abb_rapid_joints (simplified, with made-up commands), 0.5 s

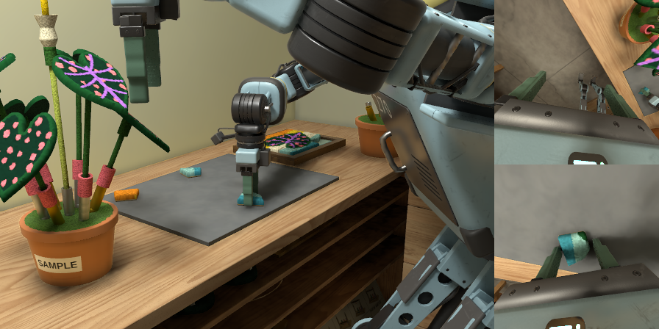R joints 76 55 -74 128 -118 89 83, 364 -228 27, 0 2 -100, -23 -97 -2, 60. L joints 129 48 -74 90 100 -115 45, 512 305 373, 0 -1 -100, 0 -100 1, 110. Torso joints 410. Base. Camera 412 973 470, -3 -96 -29, -100 4 -2
T_ROB_R: MoveAbsJ [76.4,55.4,-74.0,128.0,-117.8,88.6,82.6], v10, fine, tool0;
T_ROB_R: g_MoveTo 60.0;
T_ROB_L: MoveAbsJ [129.5,48.1,-74.4,89.9,100.1,-115.2,45.4], v10, fine, tool0;
T_ROB_L: g_MoveTo 110.0;
Set_torso [410.4];
Set_base [0.0,0.0,0.0];

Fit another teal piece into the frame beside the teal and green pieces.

T_ROB_R: g_MoveTo 46.0;
